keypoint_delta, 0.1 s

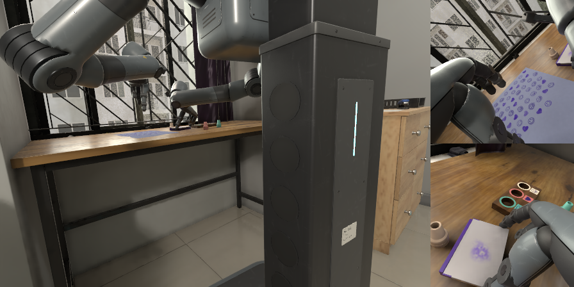R -167 77 1093, -32 92 23, 62 2 78, 64, tips 17 -9 123, 28 99 125, 6 45 64, -14 43 57. L -302 -41 870, -13 95 29, 37 31 -88, 80, tips 17 2 123, 28 -95 125, 6 -95 124, -13 -41 67. Base. Camera 854, -1 16 99, 100 5 0

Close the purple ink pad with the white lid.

R500500500497501497503501504t500498500i500502500m500500500r500500500 L500500500502501496498499504t500501500i500500500m500500500r500500499 B500500500
